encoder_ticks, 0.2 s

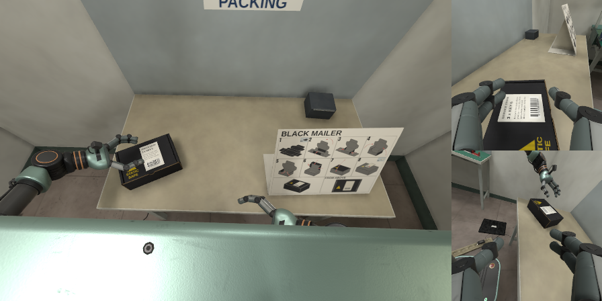R joints -53 4 138 65 -70 -21, 203 -45 1020, 26 85 -46, 92 -6 39, 75, tips 0 -46 145, 12 45 146, -12 46 147. L joints -19 52 88 125 -57 -16, 428 337 978, 45 -79 -42, -89 -44 -12, 71, tips 0 45 146, 12 -43 147, -12 -43 147. Torso joints 851. Base. Head 2 62. Camera 114 3 1593, 47 1 -88, 3 -100 0
1444,2092,3621,2787,1248,1806,75,0,-46,145,12,45,146,-12,46,147,1830,2639,3055,3469,1405,1865,71,0,45,146,12,-43,147,-12,-43,147,851,0,0,2048,2069,2754

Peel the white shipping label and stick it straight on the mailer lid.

1444,2093,3621,2787,1248,1806,75,0,-47,145,12,46,146,-12,46,146,1727,2774,3127,3642,1481,1801,72,0,45,146,12,-44,147,-12,-43,146,851,0,0,2048,2069,2754
